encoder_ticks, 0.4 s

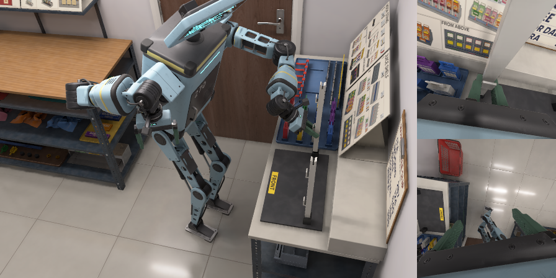R joints 60 128 -20 114 127 -103 63, 220 -508 434, 0 -1 -100, -82 -57 1, 110. L joints 98 7 -95 84 29 -87 97, 615 8 167, 76 18 -62, 23 -97 0, 20. Torso joints 475. Base. Camera 949 -1276 1448, -40 59 -70, 87 48 -10
2731,3501,1818,3346,3488,878,2760,110,3161,2126,964,3008,2384,1058,3152,20,475,0,0,2048

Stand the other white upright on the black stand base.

2732,3501,1817,3346,3488,878,2760,110,3153,2125,961,3004,2375,1063,3156,0,475,0,0,2048
